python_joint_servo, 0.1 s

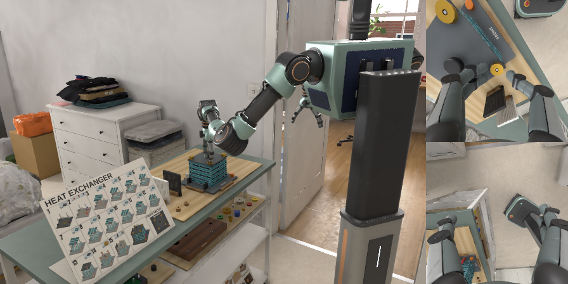R joints 36 -9 77 -9 -113 148, 583 -168 227, -1 0 -100, -83 -56 1, 126, tips 0 -80 143, 12 78 144, -12 79 144. L joints 5 40 99 40 -102 0, 440 431 172, 0 0 -100, -100 10 0, 31, tips 0 24 145, 12 -23 147, -12 -24 146. Torso joints 917. Base. Camera -940 847 759, 90 -28 -33, -31 -95 -3
right.servo_j([0.626, -0.165, 1.340, -0.149, -1.973, 2.588])
right.gripper.move(0.126)
right.move_thumb(0.000, -0.080, 0.143)
right.move_index(0.012, 0.078, 0.144)
right.move_middle(-0.012, 0.079, 0.144)
left.servo_j([0.092, 0.692, 1.730, 0.704, -1.779, 0.005])
left.gripper.move(0.031)
left.move_thumb(0.000, 0.024, 0.145)
left.move_index(0.012, -0.023, 0.147)
left.move_middle(-0.012, -0.024, 0.146)
torso.move(0.917)
base.move(0.000, 0.000, 0.000)

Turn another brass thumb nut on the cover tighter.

right.servo_j([0.626, -0.165, 1.338, -0.149, -1.972, 2.588])
right.move_thumb(0.000, -0.079, 0.143)
right.move_index(0.012, 0.079, 0.144)
left.servo_j([0.076, 0.671, 1.702, 0.686, -1.745, 0.110])
left.gripper.move(0.032)
